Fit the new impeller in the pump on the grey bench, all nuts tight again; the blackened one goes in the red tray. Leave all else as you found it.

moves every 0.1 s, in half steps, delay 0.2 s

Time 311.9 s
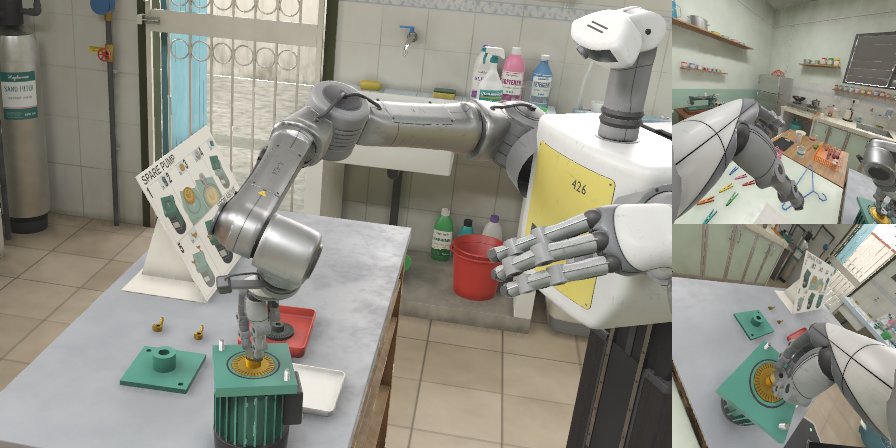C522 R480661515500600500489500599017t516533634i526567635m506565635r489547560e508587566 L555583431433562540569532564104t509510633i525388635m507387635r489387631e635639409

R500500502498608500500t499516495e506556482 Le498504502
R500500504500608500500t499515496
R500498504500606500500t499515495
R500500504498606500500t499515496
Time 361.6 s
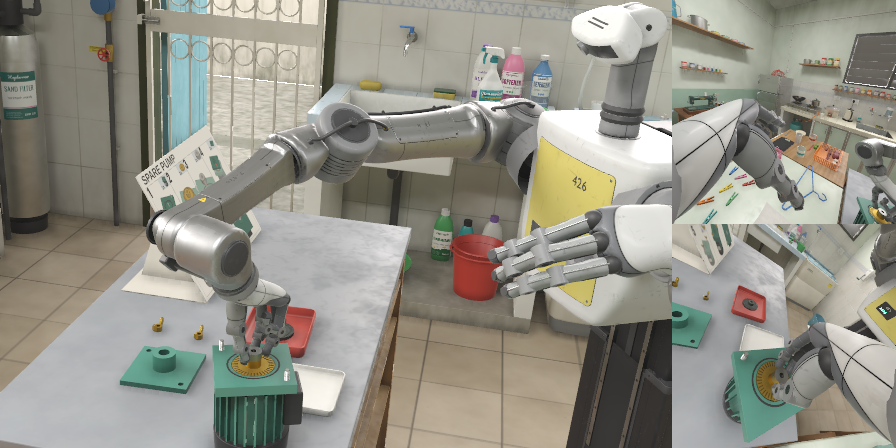C522 R479662515500600499539501592027t515529634i526571635m506573636r489546561e509590562 L555583431433562541569532564104t509510633i525388635m507387635r489387631e636639410

R502494504500394500500t498489500i499511500m500511500r500499506
R502494504500394500500t499492500i500507500m501509500r500498505e504428522
R502492504500402500500
R502478504500438502500m500502500
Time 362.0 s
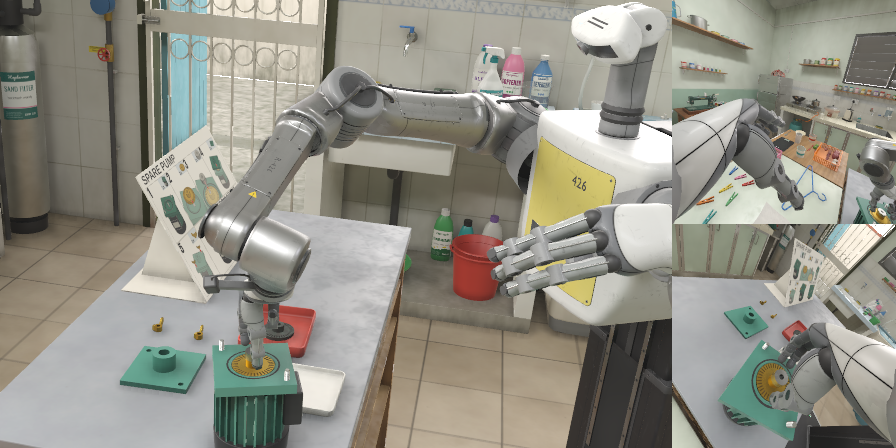C522 R479662515501600500463501593054t513516634i525586635m507586635r489544570e510575566 L555583431433562541569532564104t509510633i525388635m507387635r489387631e636639410

R500464504500478502500
R492448516496494506500
R480442530492492514500
R464460554488486528500
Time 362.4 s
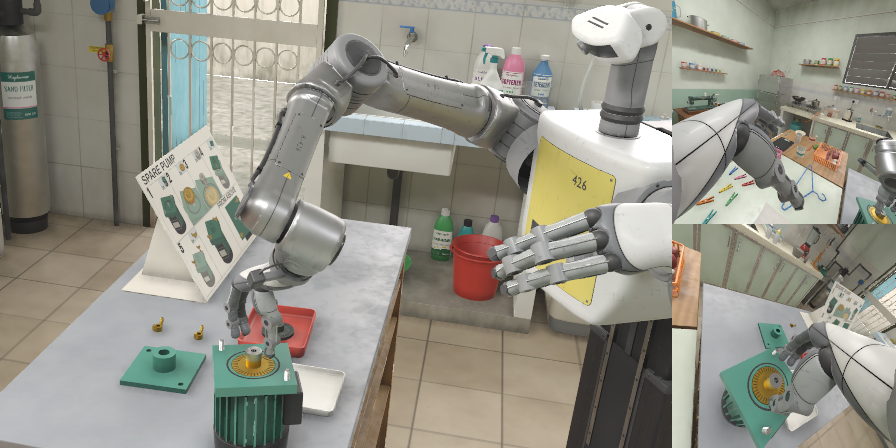C522 R479655516498600499438500579057t513514634i526587635m507588635r489543571e510565572 L555583431433562541569532564104t509510633i525388635m507387635r489387631e636639410

R452490572484482536500
R446520578484478538500
R446540574490476534500
R448552568498476522500
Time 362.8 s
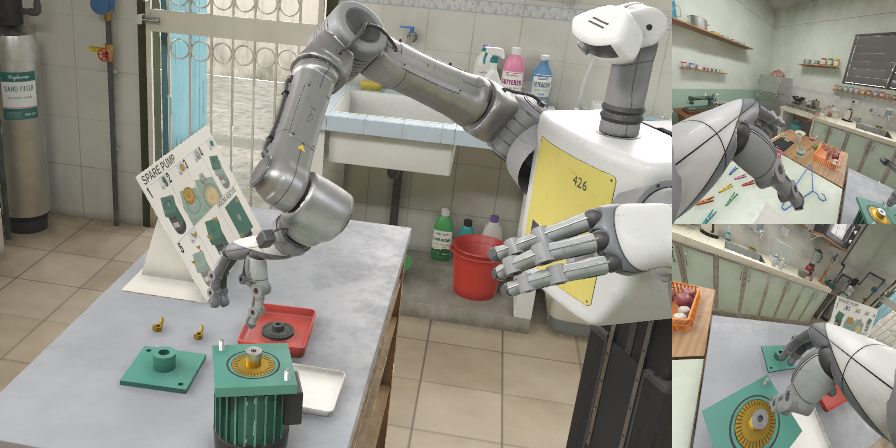C522 R470651527479597488431494572057t513514634i526587635m507588635r489543571e510556582 L555583432433562541569533564104t509510633i525388635m507387635r489387631e636639410

R446558566504474512500
R446558566508474506500
R444556568510474502500
R442556566516476492500e482532538
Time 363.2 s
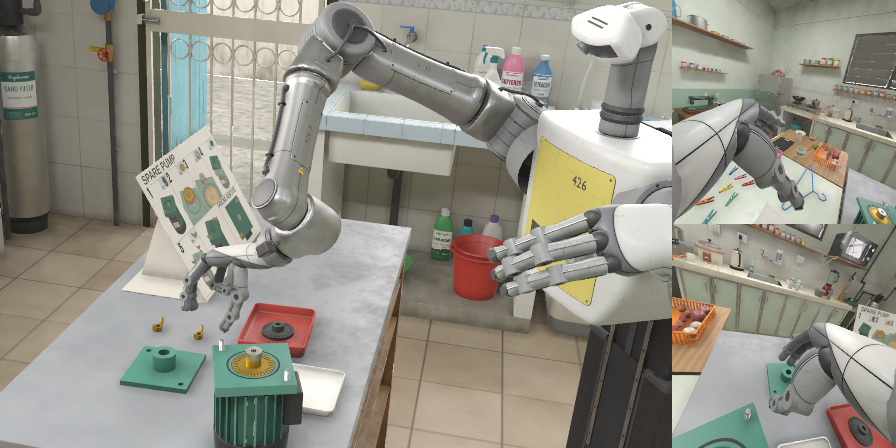C522 R456664542469594482418484555057t513514634i526587635m507588635r489543571e505559595 L555583431433562541569532564104t509510633i525388635m507387635r489387631e636640410

R440558564522476480500e480542548
R440554562524476470500e476558560
R442552562522480466500
R450544554516484472500
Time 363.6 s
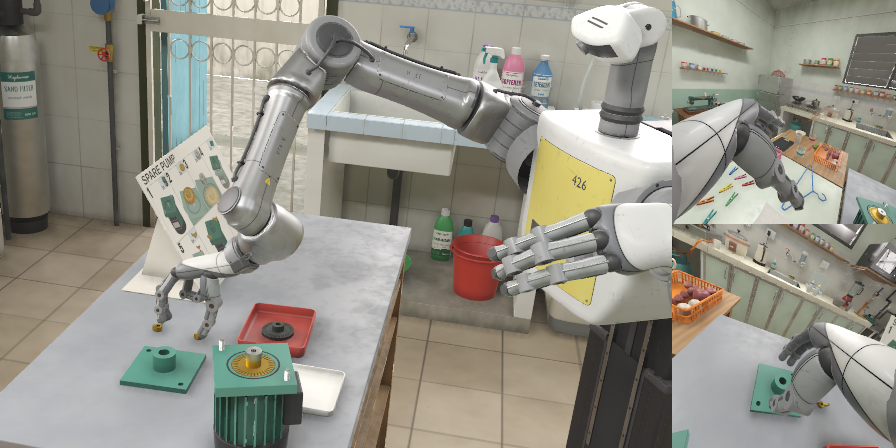C522 R444676555485598492408489537057t513514634i526587635m507588635r489543571e501568606 L555583431433562541569532564104t509510633i525388635m507387635r489387631e636640410

R462534540510488482500
R480516522504494492500
hold
hold
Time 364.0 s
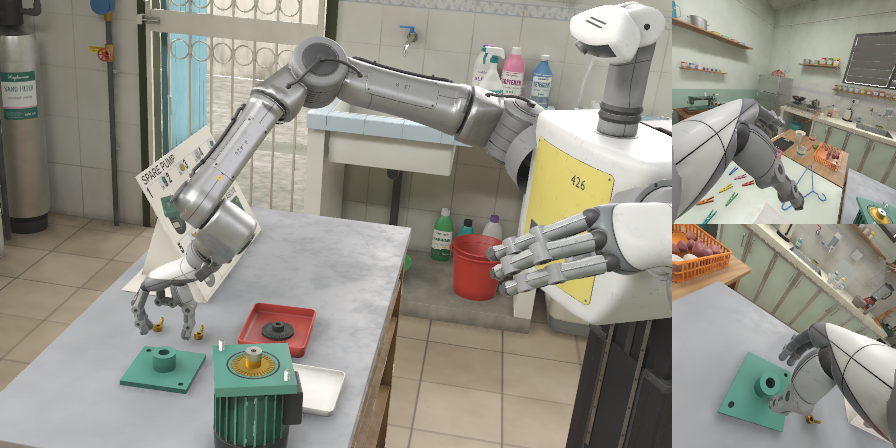C522 R436684564500600500404500528057t513514634i526587635m507588635r489543571e498576611 L555583431433562540569532564104t509510633i525388635m507387635r489387631e636640410

hold
hold
R500500504
R500502504
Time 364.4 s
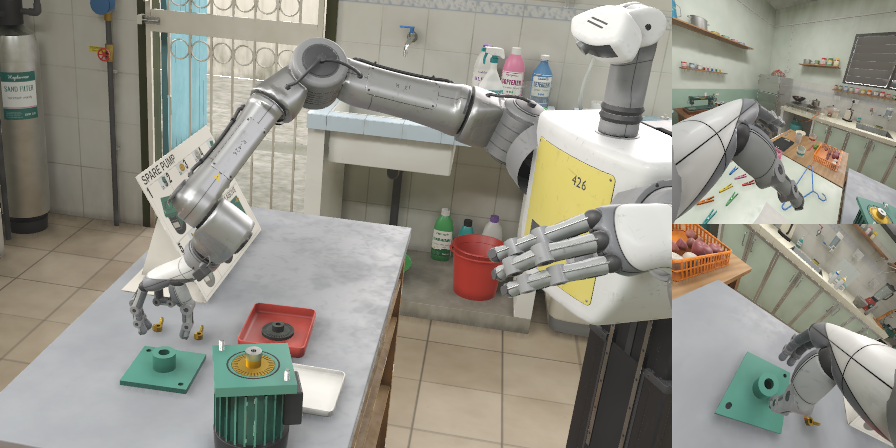C522 R436684564500600500404500528057t513514634i526587635m507588635r489543571e498576612 L555583431433562541569532564104t509510633i525388635m507387635r489387631e636640410

R500502502
hold
hold
hold
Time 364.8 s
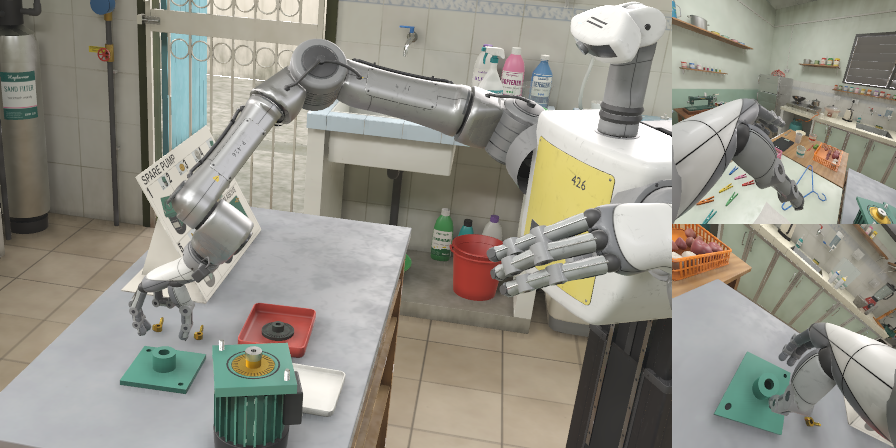C522 R436684564500600500404500528057t513514634i526587635m507588635r489543571e498577611 L555583431433562541569532564104t509510633i525388635m507387635r489387631e636640410

R504520502
R504542502
R504554502
R502550502
R502538502500500500500
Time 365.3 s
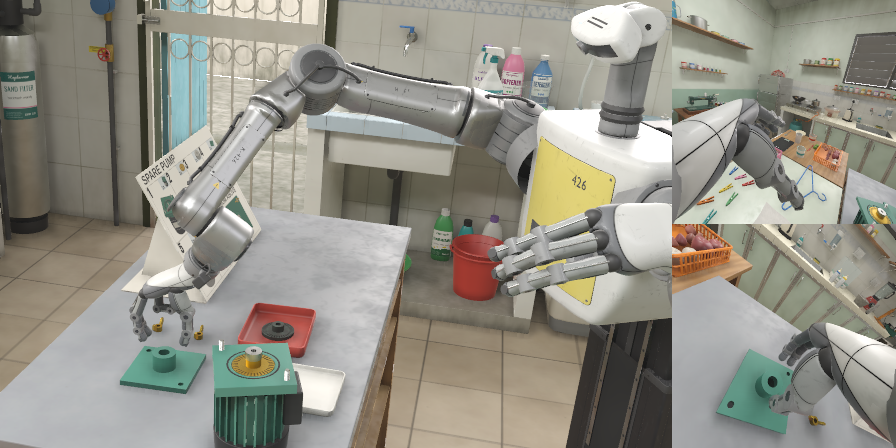C522 R436690564500600500404500528057t513514634i526587635m507588635r489543571e497582610 L555583431433562541569532564104t509510633i525388635m507387635r489387631e636640410

R502526502
R502512502
R502504504
hold
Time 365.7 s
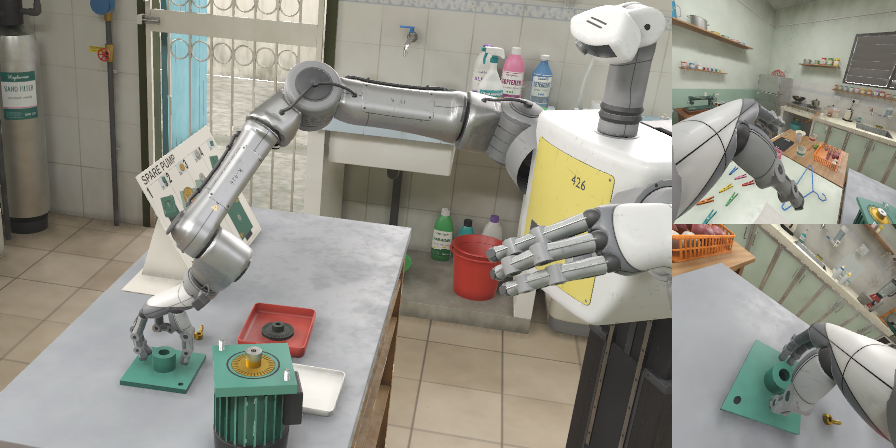C522 R436698563500600500404500528057t513514634i526587635m507588635r489543571e496586608 L555583431433562541569532564104t509510633i525388635m507387635r489387631e636640410

hold
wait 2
R502496502
R502496500
hold
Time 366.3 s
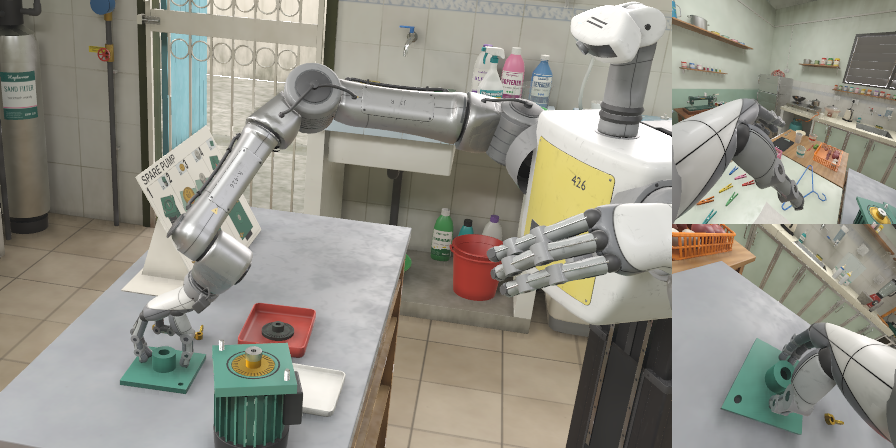C522 R436698564500600500404500528057t513514634i526587635m507588635r489543571e496586608 L555583431433562541569532564104t509510633i525388635m507387635r489387631e636640410

R502498502
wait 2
Rt501504500i500496500m500497500
Rt501505500i500495500m500495500
Rt501505500i500495500m500495500
Rt501504500i500496500m500495500
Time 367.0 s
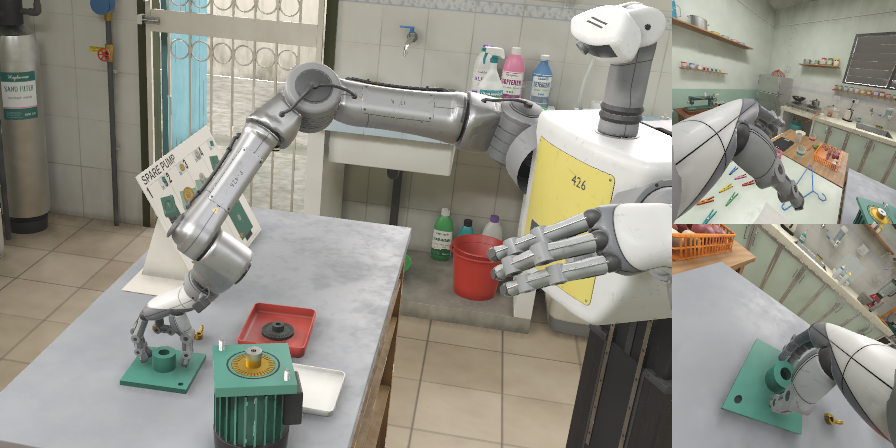C522 R436698563500600500404500528053t513516634i526585635m507586635r489543571e497586608 L555583431433562541569532564104t509510633i525388635m507387635r489387631e636640410

Rt501504500i500495500m500495500
R502498504i500496500m500495500
Rt501503500i500496500m500495500
Rt501503500i500496500m500495500
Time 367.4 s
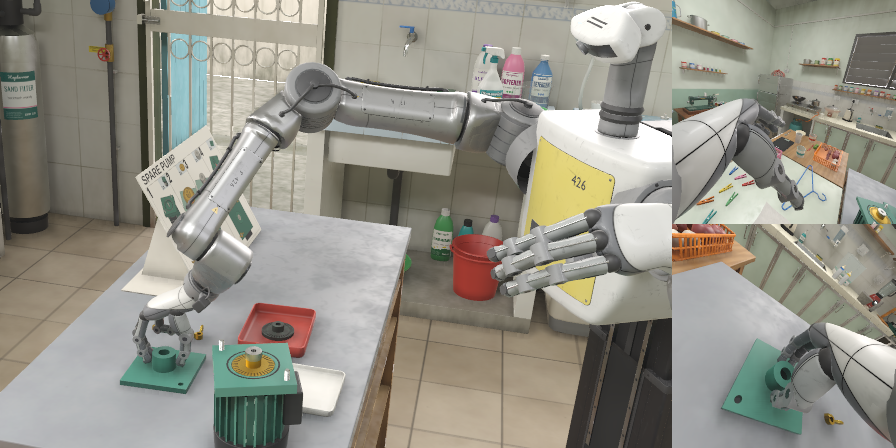C522 R436698563500600500404500528040t514522634i526578635m506579635r489543571e496586608 L555583431433562541569532564104t509510633i525388635m507387635r489387631e636640410

Rt501504500i500501500m500498500
Rt501511498i499495499m500495498r500500499
Rt502524494i498488497m500489496r500500497
Rt502529491i498485496m500486494
R500488502t502528491m500486495r500500497
R502472502t503530491i498484496m500485495r500500497
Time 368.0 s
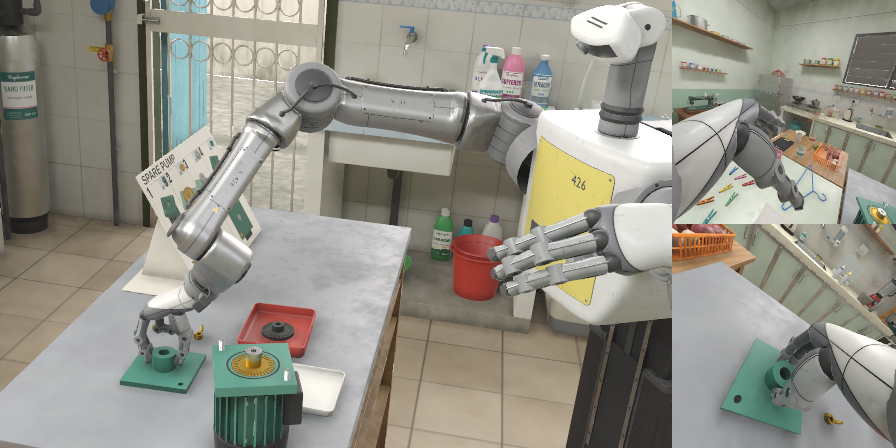C522 R436698564500600500404500528035t514525634i525576635m507576635r489543569e497586608 L555583431433562541569532564104t509510633i525388635m507387635r489387631e636640410

R510450498498498504500t503532490i498483496m499484495r500500497
R526430492496496510500t503534489i498482496m499483494r500500497
R542414484492494520500t503534488i498482495r500501497
R556410480488492530500t503534488r500501497
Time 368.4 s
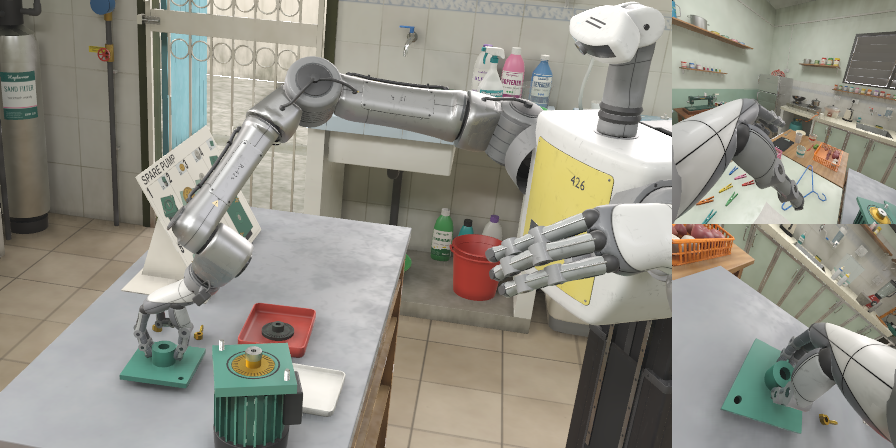C522 R437691563498600499404498527034t514525634i526576635m506575635r489543565e498579610 L554583431433562541569532564104t509510633i525388635m507387635r489387631e636640410

R562412476486490534500t503534488
R564414476488490532500t503534488r500501498e522438498
R562414474492490526500t503534488e522442494
R560414474498488516500t503534488r500502499e526438494
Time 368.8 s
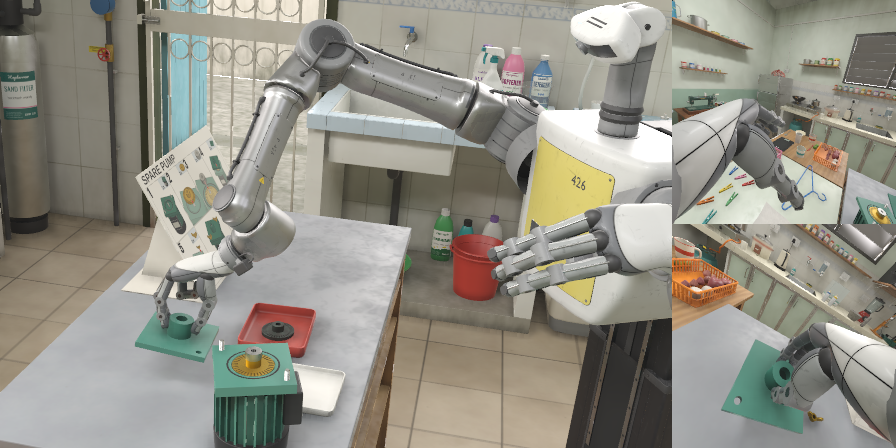C522 R448673558477597490405480522034t514525634i526575635m506575635r489544562e502563612 L555583431433562541569532564104t509510633i525388635m507387635r489387631e636640410

R560414468502488508500t503534488
R560418462504488502500t503534488
R560430450506488498500t503534488
R558450434508488492500t503534488
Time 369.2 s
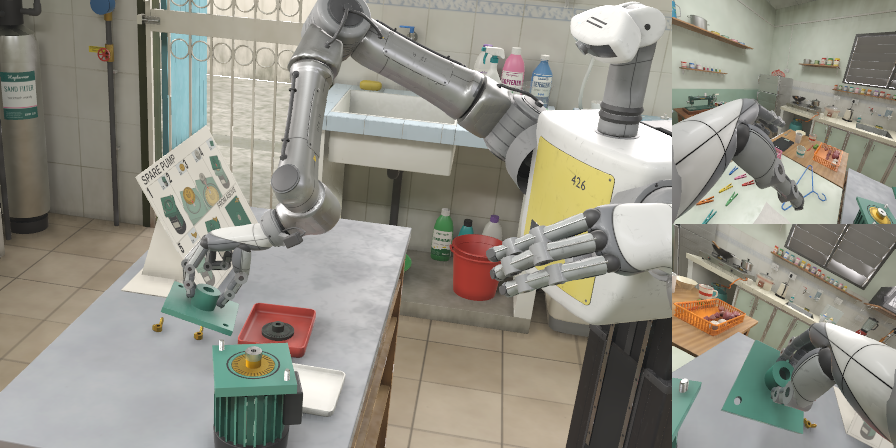C522 R460656551468593486406470515034t514525634i526575635m506575635r489547560e508549611 L555583431433562541569532564104t509510633i525388635m507387635r489387631e636640410

R552472418512488484500t503534488
R542492406516488474500t502534488
R536506404516490468500t502534488
R530512410514490468500t502534488
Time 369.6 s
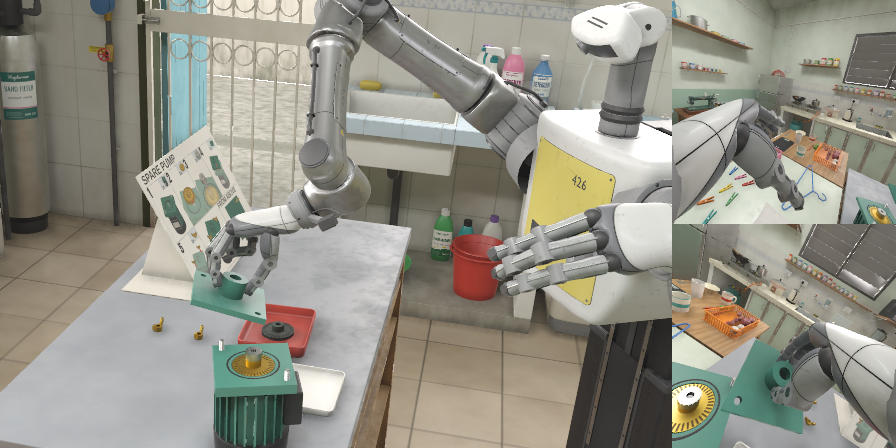C522 R472647537476597490403476504034t514525634i526575635m506575635r489547560e512544600 L555583431433562540569532564104t509510633i525388635m507387635r489387631e636640410

R526510424510492472500t502534488
R522508442506494480500t502534488e494526456
R516504464502496490500t502534488
R508500484500498496500t502534488
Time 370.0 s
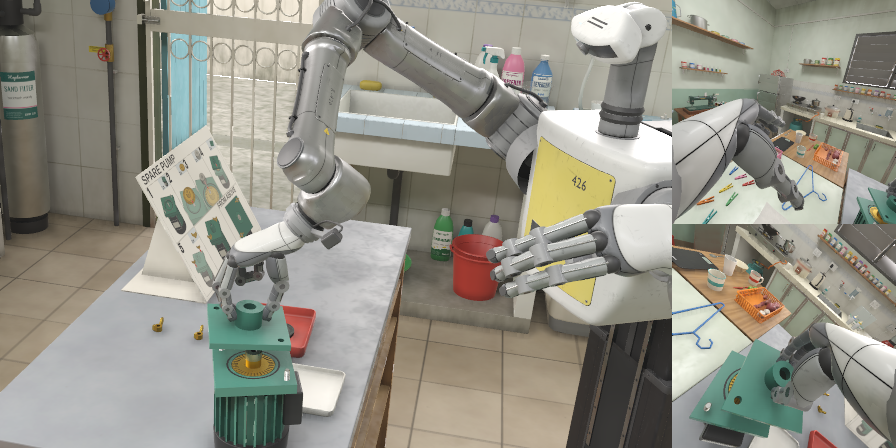C522 R478650519497600500400497498034t514525634i526575635m506575635r489547560e511549589 L554583431433562540569532564104t509510633i525388635m507387635r489387631e636639410

Rt502534488
Rt502534488
Rt502534488
Rt502534488
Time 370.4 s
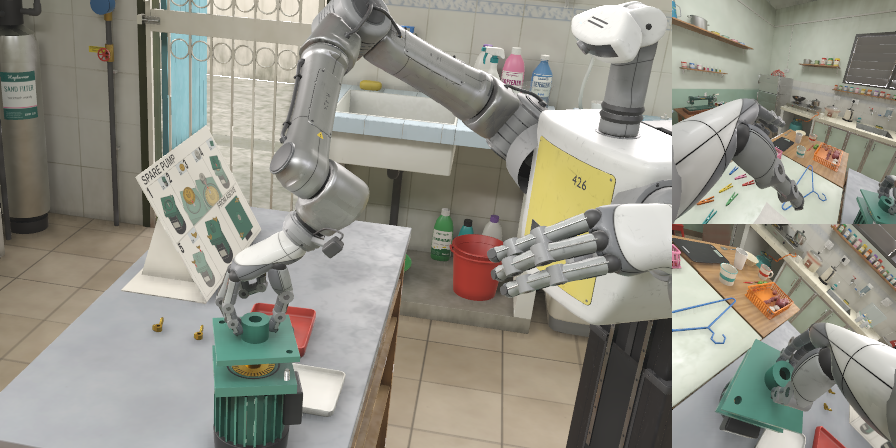C522 R480651515500600501400500496034t514525634i526575635m506575635r489547560e511550587 L555583431433562541569532564104t509510633i525388635m507387635r489387631e636639410

R502498502t502534488
R502514502498502500500t502534488
R500530504t502534488
R500536504500502500500t502534488
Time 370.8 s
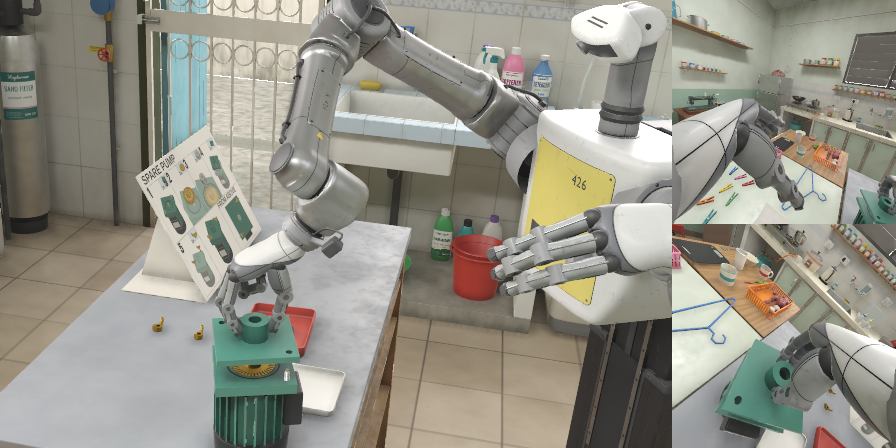C522 R480653515500600500400500497034t514525634i526575635m506575635r489547560e511551587 L555583431433562541569532564104t509510633i525388635m507387635r489387631e636640410

R500530502t502534488
R502522502t502534488
R502512504t502534488
R502504504t502534488
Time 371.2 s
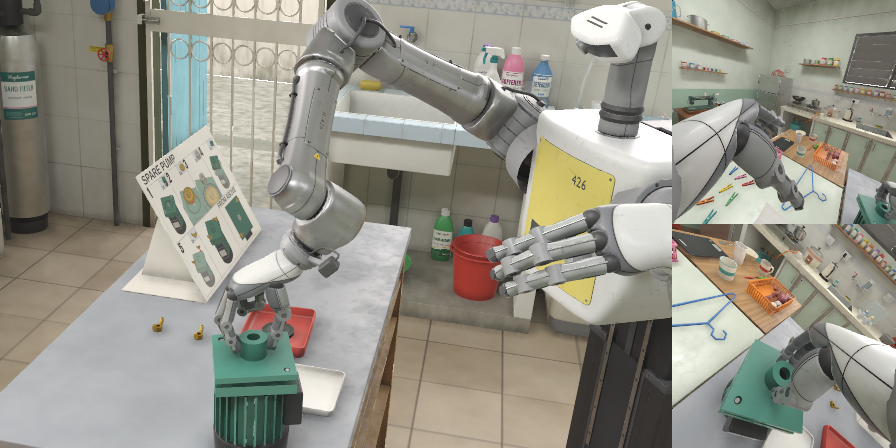C522 R479660515500600500400500498034t514525634i526575635m506575635r489547560e509555585 L554583431433562541569532564104t509510633i525388635m507387635r489387631e636639410

Rt502534488
Rt502534488
Rt501534488
R502500502t501526492i498487496m500487495
R502500502500498500500t500509498i499495499m500496499
R502498504500496500500t500499500i500501500m500501500
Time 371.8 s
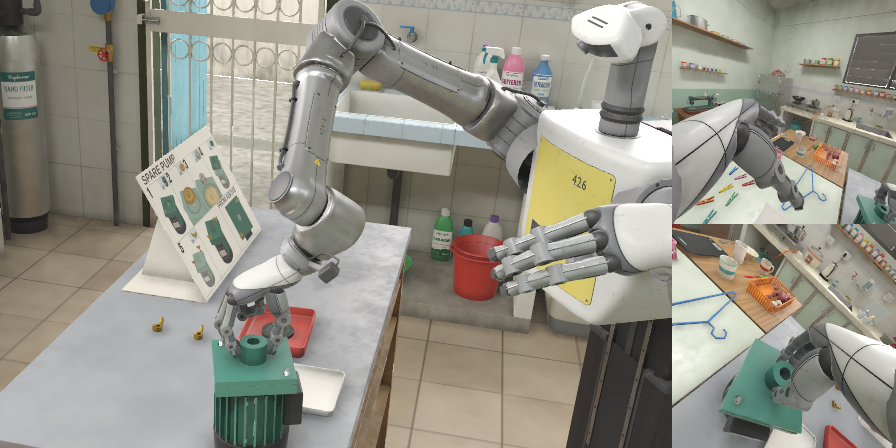C522 R479661515500600500400500498034t514525634i526575635m506575635r489547560e509556584 L555583431433562541569532564104t509510633i525388635m507387635r489387631e636640410

R502496504
R502494502
R502484502t500500499i500501500m500501500
R502472502t500498500i500503500m500503500
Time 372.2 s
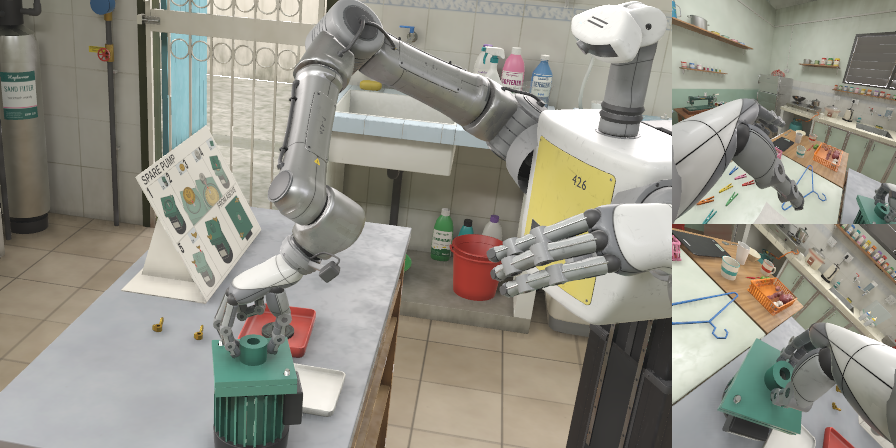C522 R479661515500600500400500496038t514523634i526577635m506577635r489547560e509556585 L555583431433562541569532564104t509510633i525388635m507387635r489387631e636640410

R502456504t499494500i500506500m500507500r500499503
R502448504m500505500r500499506
R502446502t500497500i500502500r500499506
R502450502r500499506
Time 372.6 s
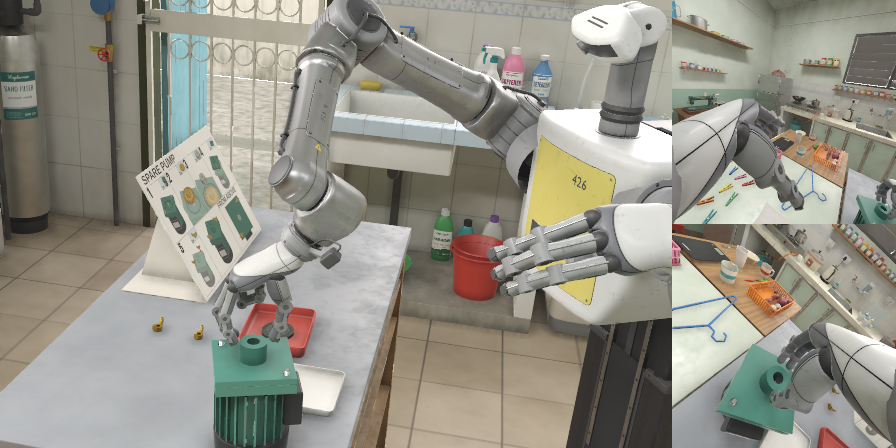C522 R479653516500600500400500496049t513518634i526583635m506583636r489546564e510551588 L555583431433562541569532564104t509510633i525388635m507387635r489387631e636640410

R502468502t500501500r500498505e510484504
Rm501500500
hold
R500498504i499500500r500500501
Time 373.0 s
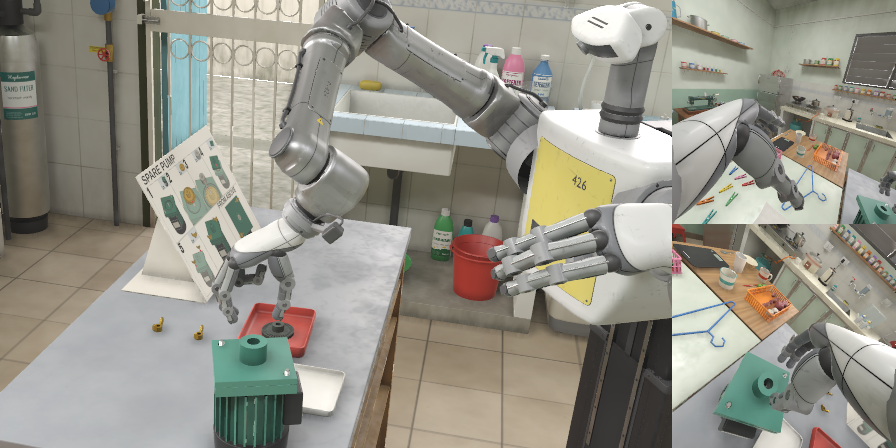C522 R480646515500600500400500496049t513518634i526583635m506583636r489544570e512547589 L555583431433562541569532564104t509510633i525388635m507387635r489387631e636640410

hold
R502498504t500497501i499504501m499495498
Rt498489502i497514502m498478486
Rt496479500i494523500m499470469
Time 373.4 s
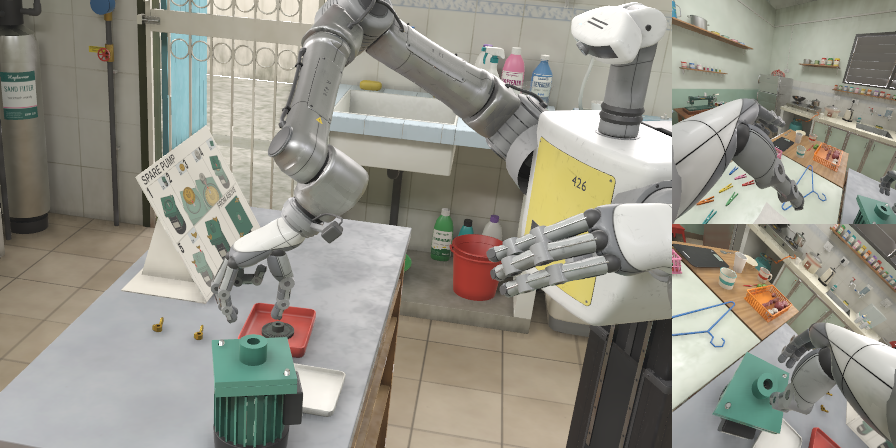C522 R479646515500600500400500496049t513517634i525584636m507582635r489544571e512547589 L555583431433562541569532564104t509510633i525388635m507387635r489387631e636639410

Rt496477498i493522497m501473455
Ri494514497m502488463
Rt499492498m501496483
Rm500499494
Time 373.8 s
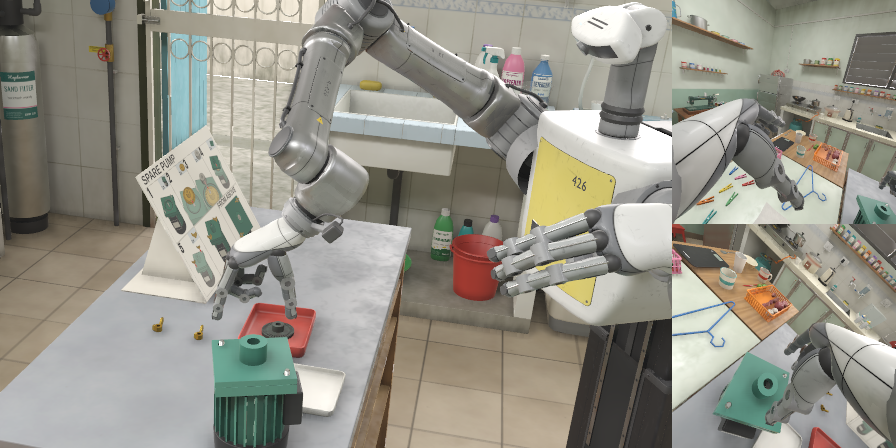C522 R480646515500600500400500496071t509492634i518611635m507547587r489544571e512547589 L555583431433562541569532564104t509510633i525388635m507387635r489387631e636640410

Rm500500497
R500498506t501504501i500498501
R494498518498500504500t501508501i500495501
R484500534498502508500t502511501i500492501
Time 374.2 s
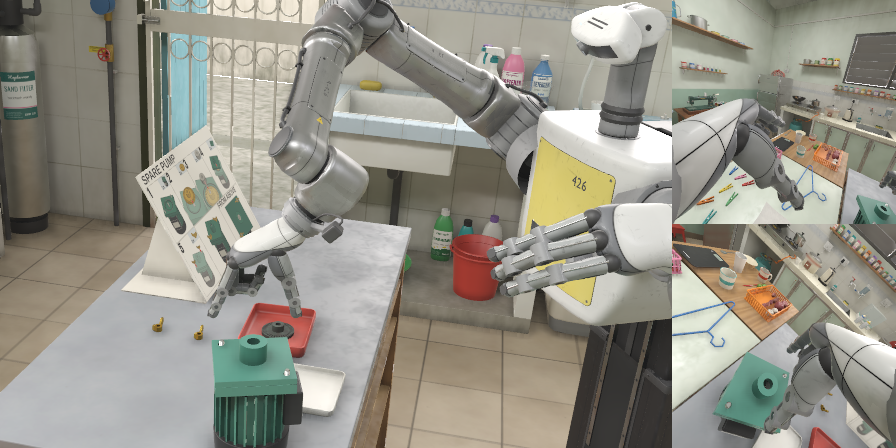C522 R479646516500600500400500496073t509491633i516612634m507547581r489544571e512547590 L555583431433562541569532564104t509510633i525388635m507387635r489387631e636639410

R474502556494504514500t502511500i500491500
R466506572492506518500t502510500i500490500
R460516584490510524500t502510500i500490500
R456528590488512528500t502510500i500490500
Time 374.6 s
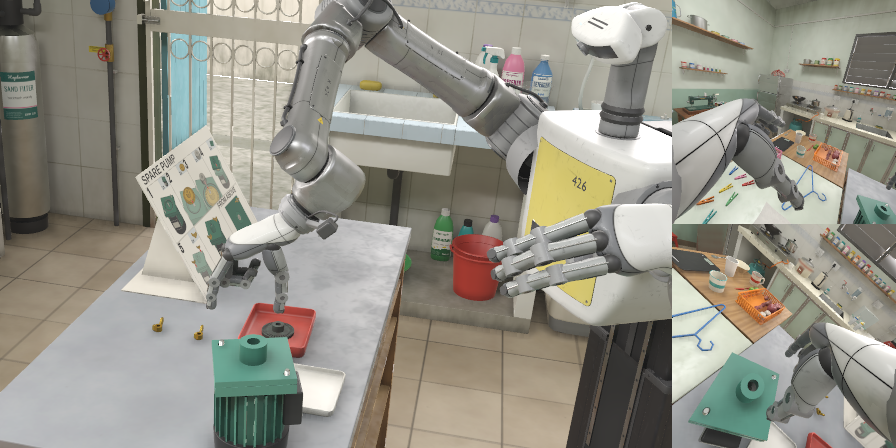C522 R474647526491600496400491499052t511505634i516600635m507547581r489544571e512545597 L555583431433562541569532564104t509510633i525388635m507387635r489387631e636639410

R456538590488512530500t502510500i500490500
R456544588488512526500t502510500i500490500
R456544586490512518500t502509500i500490500e476538534
R454546586494512510500t501508500i500489500e478538538
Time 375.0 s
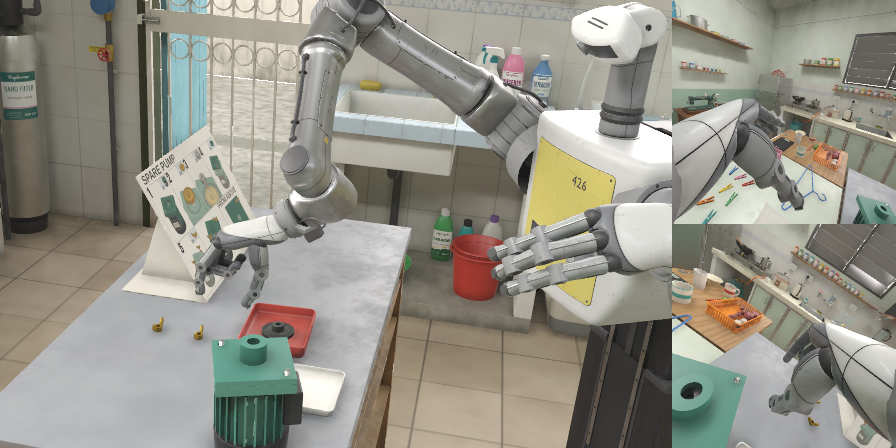C522 R463654543472595489404473508033t513518634i516586635m507547581r489544571e509549605 L555583431433562541569532564104t509510633i525388635m507387635r489387631e636640410

R454544586496514504500t501506500i500489500e480540544
R454544588496514500500t501507500i500490500e484540548
R452544586496514500500t501506500i500495500e486538548
R452544586496514498500t501502500i500497500e486548560
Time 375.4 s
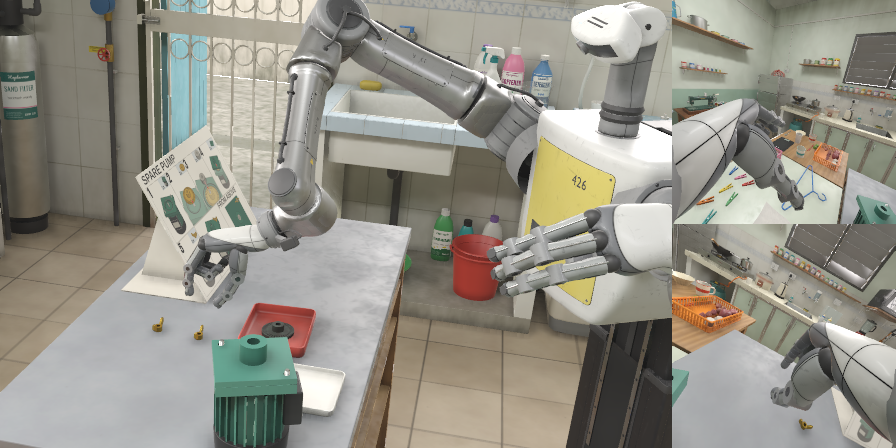C522 R453664561467594488406470518017t515527634i517573636m507547580r489544571e505557615 L555583431433562541569532564104t509510633i525388635m507387635r489387631e636640410

R452542586498512490500i500499500e490550566
R450542586502512482500t500507499i501491498m500500499r500500499e496544568
R448542584506512476500t500500501i500499500m499500500r499500500e498544558
R448542584508512470500t500502500i500498500m499500500r499500500e498548552
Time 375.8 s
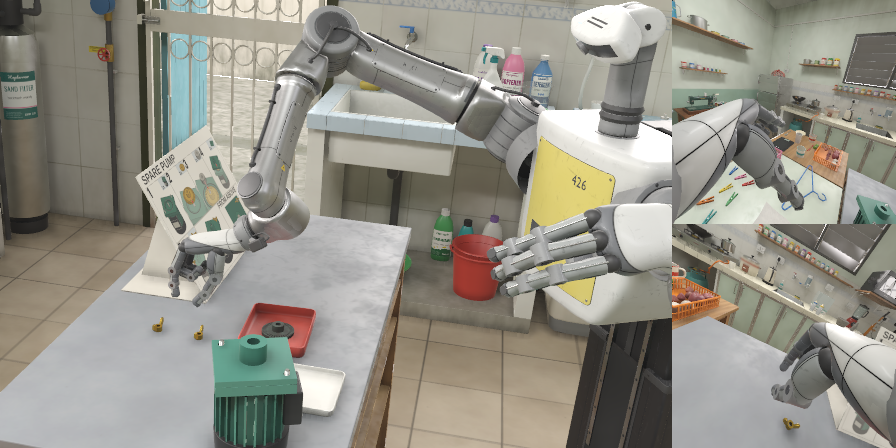C522 R442674579473596490407477527011t515531634i517568635m507547580r489544571e503566629 L555583431433562541569532564104t509510633i525388635m507387635r489387631e636640410

R448540582508510470500t500499501i499504501r500500501e496548538
R452538580508508474500r501500500
R460532568506506480500m501500500
R470524552504504486500
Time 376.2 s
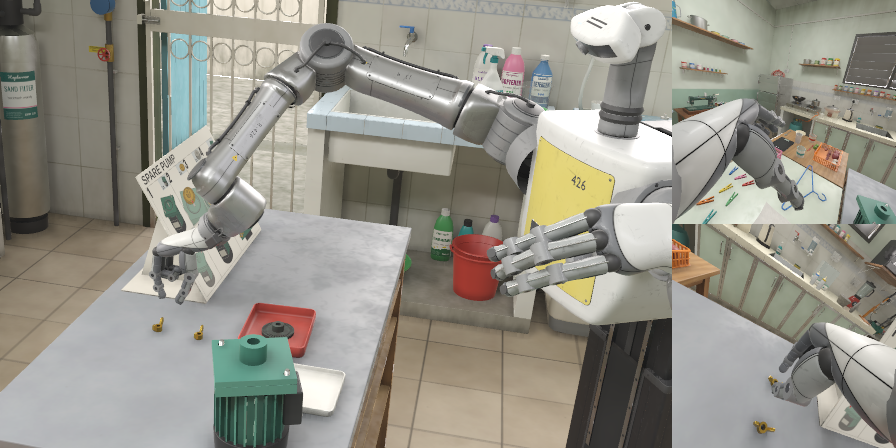C522 R432683596494600498406495534010t515532635i517569635m506547580r489544572e502575637 L555583431433562541569532564104t509510633i525388635m507387635r489387631e636640410

R484512530
hold
hold
hold
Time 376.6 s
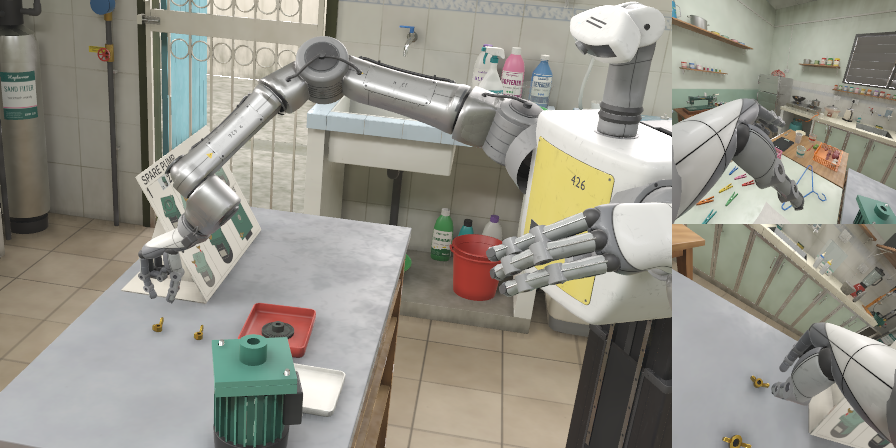C522 R428687603500600500407500535010t515532635i516569636m507547580r490544571e502580639 L555583432433562541569532564104t509510633i525388635m507387635r489387631e636640410

hold
hold
R500522502500496500500
R500544502500492500500
R502556504500492500500
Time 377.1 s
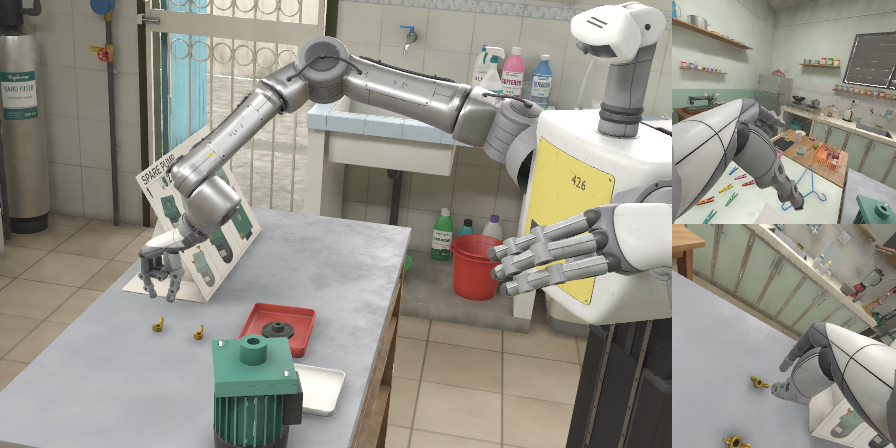C522 R428687603500600500406500535010t515532635i516569636m507547580r490544571e502580638 L555583431433562541569532564104t509510633i525388635m507387635r489387631e636640410

R502550504500494500500
R502540502
R502526500
R502514502
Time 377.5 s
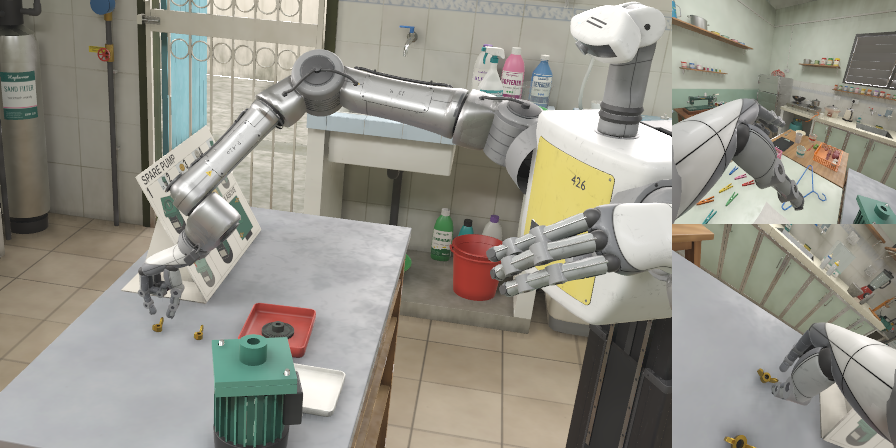C522 R427698603501600500405501530010t515532635i516569636m507547580r490544571e500588636 L555583431433562541569532564104t509510633i525388635m507387635r489387631e636640410

hold
hold
hold
R502498500t501506500i500496500
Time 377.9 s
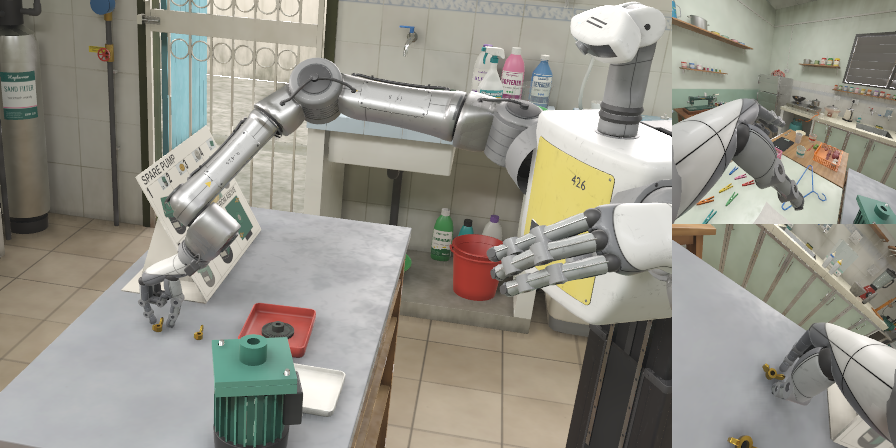C522 R427701603500600500405500530010t515532635i516569636m507547580r490544571e499589636 L555583431433562541569532564104t509510633i525388635m507387635r489387631e636640410

R504498500t501507500i500495500
Rt501507500i500494500
Rt501506500i501494500
Rt501506500i501494500
Rt501506500i501494500
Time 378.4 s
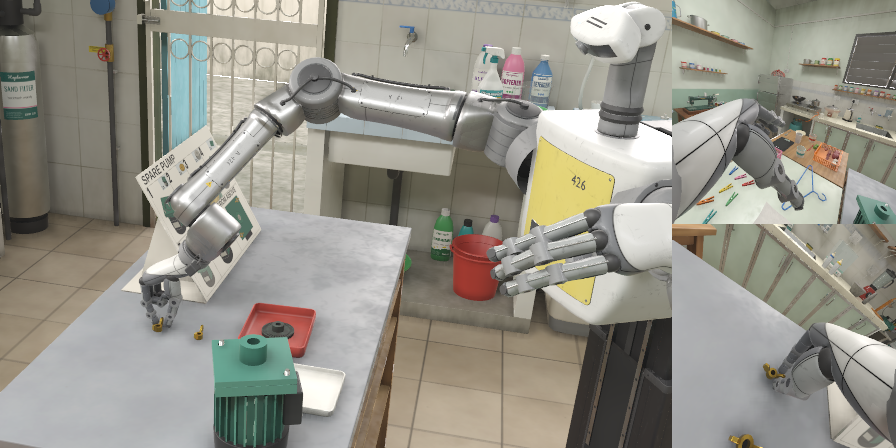C522 R428701603500600500405500530000t517540635i517563636m507547580r490544571e500589636 L555583431433562541569532564104t509510633i525388635m507387635r489387631e636640410

R502488502t501503499i501494499
R502472500t501506497i501494497m500500499
R510454486498498506500t501512495i502489495m500500497r500500497
R524444464496498512500t502517494i502486494m500500496
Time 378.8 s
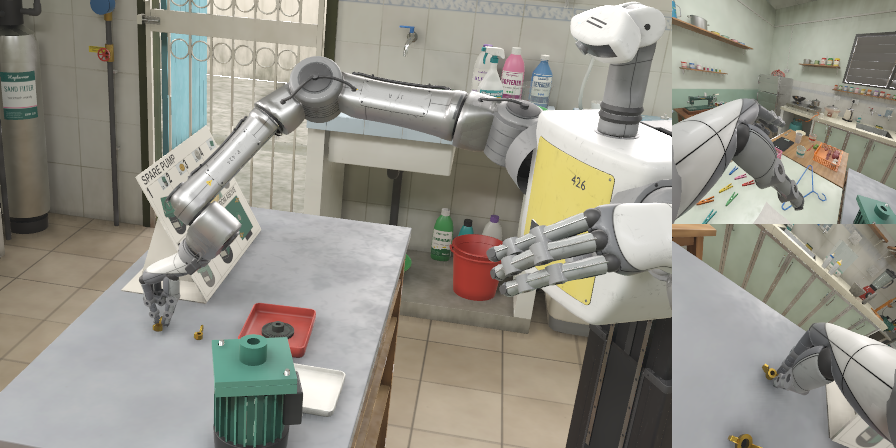C522 R428699603500600500405500530000t517542635i518559636m507547580r490544571e500588637 L555583431433562541569532564104t509510633i525388635m507387635r489387631e636640410

R540444442494496522500t501515495r500500497
R548448426492494530500t501514495m500500497r500500497
R552450418492492534500t501514495m500500497r500500497
R552452416492492536500t501514495m500500497r500500497e496484472
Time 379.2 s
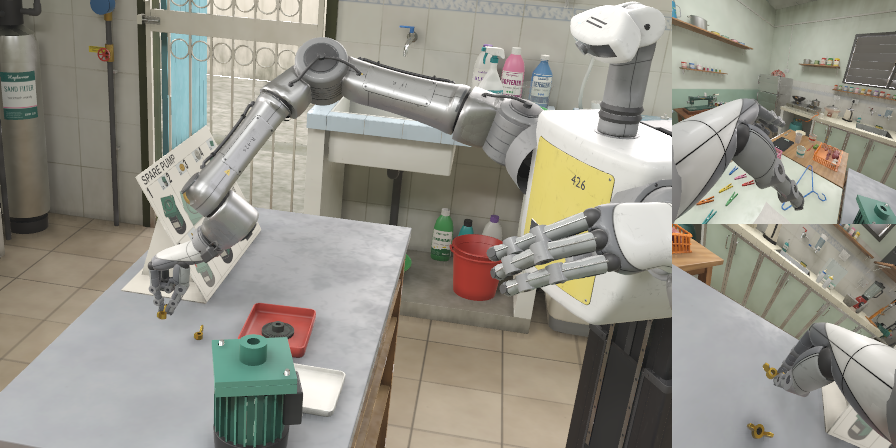C522 R434687592485599496405487527000t517544634i517559635m507547576r490544567e501578636 L555583431433562541569532564104t509510633i525388635m507387635r489387631e636640410

R550452414494490530500t501514495m500500497r500500497
R550454412498490518500t501514495m500500497r500501497
R548454412502490508500t501514495m500500497r500501497
R548454412504490502500t501514495m500500497
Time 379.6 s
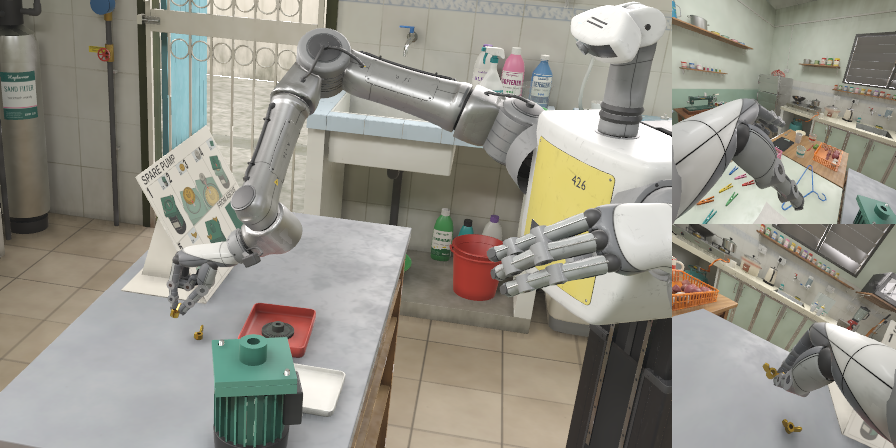C522 R444677573466594490407469522000t517544634i518559635m507548572r490544563e501574630 L555583431433562541569532564104t509510633i525388635m507387635r489387631e636640410

R546452414506490496500t501514495m500501497r499501498
R546452414506490492500t501514495e504462438
R544450412508490482500t501514495r500502499
R542450414510492472500t501514495
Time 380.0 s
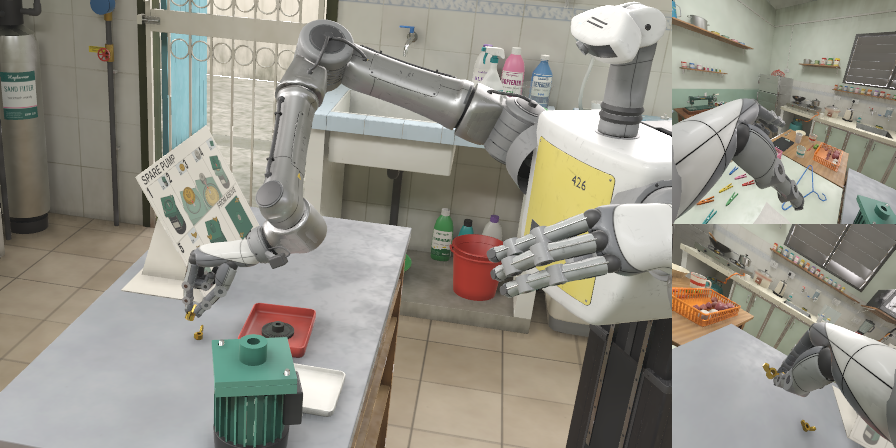C522 R453667555468594491406470514000t517544634i518559635m507549568r489545560e501567618 L555583431433562540569532564104t509510633i525388635m507387635r489387631e636640410

R538450414510492466500t501514495r500501500
R536452420510492464500t501514495
R532458430508492470500t501514495
R526468446504494478500t501514495
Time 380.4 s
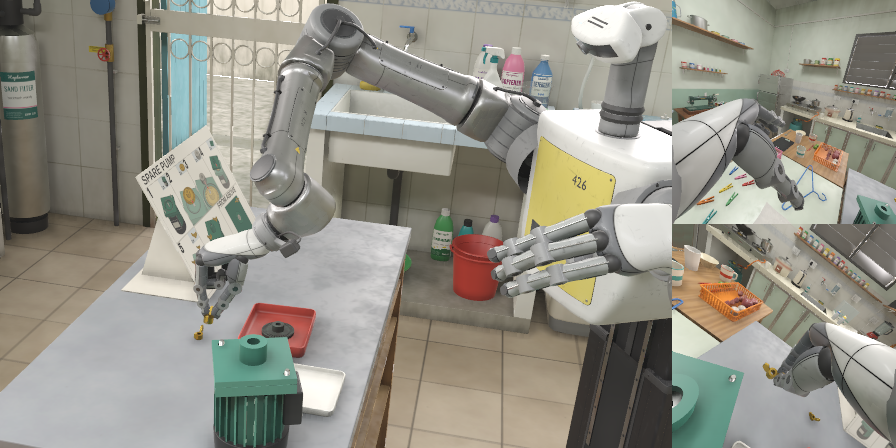C522 R463657537489599498401490507000t517544634i518559635m507549568r489547560e503560607 L555583431433562540569532564104t509510633i525388635m507387635r489387631e636640410

R518480468502496488500t501514495
R508488488t501514495
Rt501514495
Rt501514495
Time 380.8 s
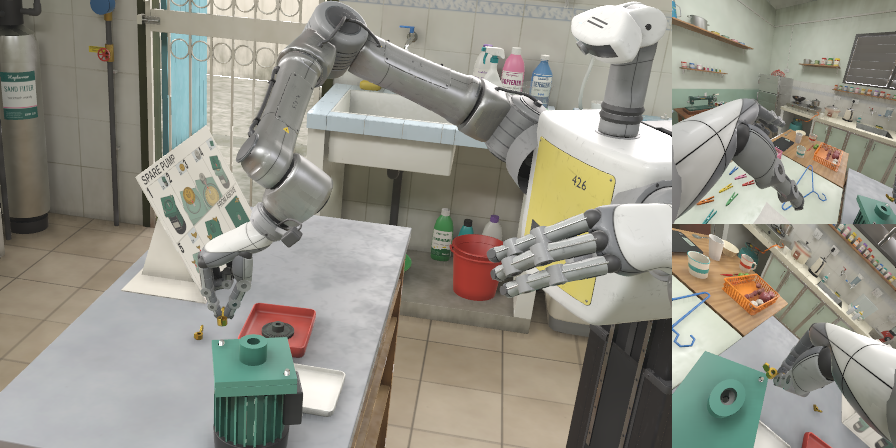C522 R467653528500600500400500504000t517544634i518559635m507549568r489547560e504559603 L555583431433562541569532564104t509510633i525388635m507387635r489387631e636640410

Rt501514495
Rt501514495
R502502502t501514495
R502514504498500506500t501514495
R504528504496500514500t501514495
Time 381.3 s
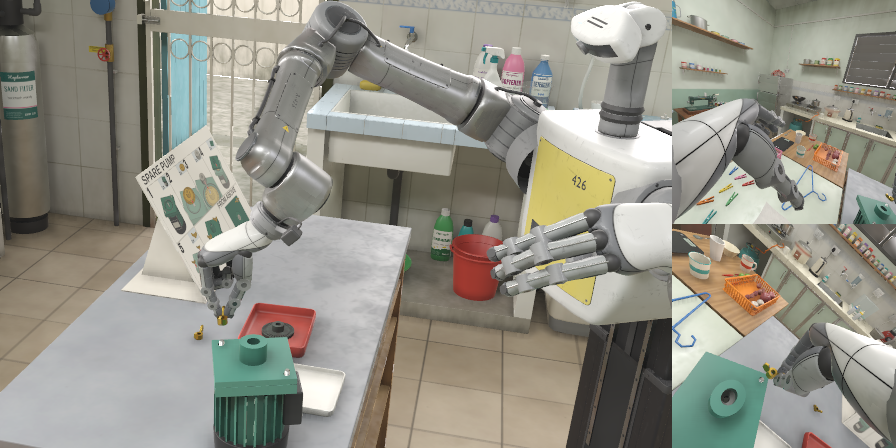C522 R467653528500600500400500504000t517544634i518559635m507549568r489547560e504559603 L555583431433562541569532564104t509510633i525388635m507387635r489387631e636640410

R504532502496500512500t501514495
R504526502498500508500t501514495
R502520504t501514495
R502514504500506502500t501514495
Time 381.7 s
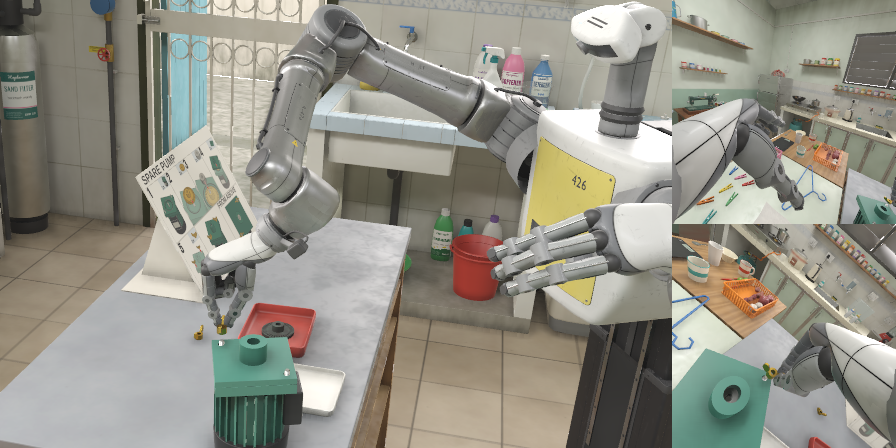C522 R467658528493600498400493504000t517544634i518559635m507549568r489547560e503561601 L555583431433562541569532564104t509510633i525388635m507387635r489387631e636640410

R504506502500528500500t501514495
R508502500500552500500t501514495
R510502498500564500500t500514495e506518432
R510502498500568500500t500514495
